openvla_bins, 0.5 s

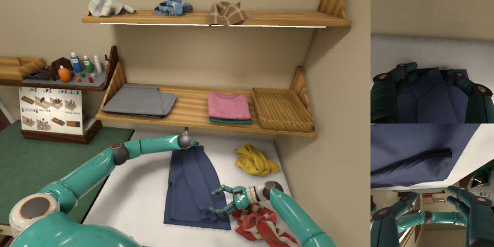R 120 325 782, -85 33 40, -14 59 -80, 59, tips 0 -39 146, 12 37 146, -12 37 146. L 17 117 1126, 10 14 99, 99 8 -12, 59, tips 0 39 145, 12 -38 147, -12 -38 147. Base. Camera 1601, -1 -80 -60

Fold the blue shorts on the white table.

129 128 128 128 128 128 120 128 128 128 128 128 128 128 128 128 130 127 128 128 128 128 123 128 128 128 128 128 128 128 128 128 128 128 128
